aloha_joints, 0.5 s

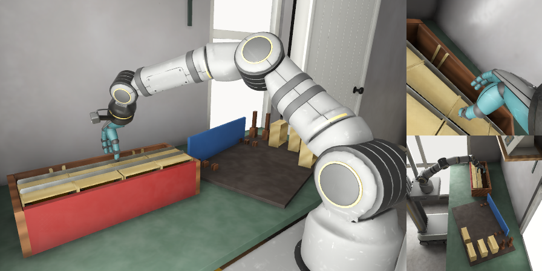R joints 9 49 45 72 -62 46 52, 631 166 151, -3 1 -100, 100 -2 -3, 54, tips 13 6 105, 20 73 105, 6 73 105. Torso joints 585. Base. Camera -75 410 428, 74 -60 -30, -62 -78 2
[0.155, 0.852, 0.782, 1.258, -1.083, 0.811, 0.911, 0.67, 0.013, 0.006, 0.105, 0.020, 0.073, 0.105, 0.006, 0.073, 0.105, 0.585, 0.000, 0.000, 0.000]

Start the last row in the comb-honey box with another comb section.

[0.560, 0.745, 0.904, 1.507, -0.993, 0.641, 0.641, 0.67, 0.013, 0.006, 0.105, 0.020, 0.073, 0.105, 0.006, 0.073, 0.105, 0.585, 0.000, 0.000, 0.000]
